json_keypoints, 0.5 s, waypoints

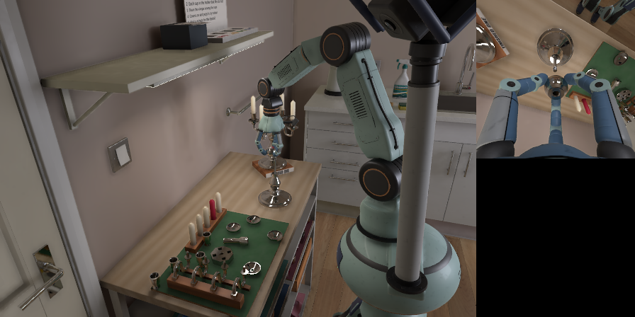R 399 -234 222, 0 0 -100, 10 100 0, 32, tips 0 -22 146, 20 13 146, -22 14 146. Base. Camera 34 921 775, 36 -83 -43, -92 -38 -4
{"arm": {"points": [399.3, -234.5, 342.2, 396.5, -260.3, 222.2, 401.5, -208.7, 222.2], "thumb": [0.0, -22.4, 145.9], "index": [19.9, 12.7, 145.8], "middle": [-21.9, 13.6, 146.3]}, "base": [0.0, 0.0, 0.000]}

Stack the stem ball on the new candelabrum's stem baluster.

{"arm": {"points": [385.6, -242.0, 332.0, 383.8, -260.6, 211.9, 387.3, -223.0, 212.0], "thumb": [0.0, -11.0, 141.1], "index": [4.7, 4.5, 138.8], "middle": [-5.2, 4.2, 138.5]}, "base": [0.0, -0.1, 0.000]}
